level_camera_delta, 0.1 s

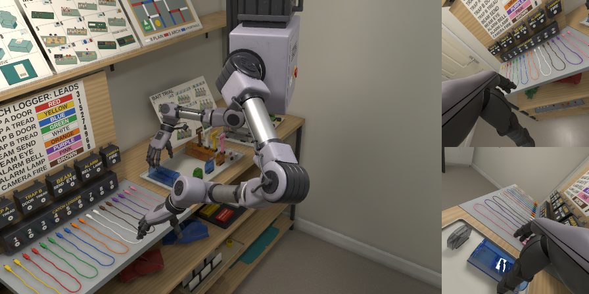R -283 950 1592, 1 100 -1, -56 0 -83, 93, tips 15 -7 124, 26 101 125, 5 101 125, -16 101 122, -38 96 106. L -202 856 989, 0 100 0, 96 0 -28, 96, tips 15 12 123, 26 -105 124, 5 -106 125, -16 -106 122, -40 -102 103. Base. Camera 1060, -1 49 87, 100 2 0

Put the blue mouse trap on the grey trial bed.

R499513500501499500499t500500500i500500500m500500500r500500500l499503498 L500500500500500500500 B500500500
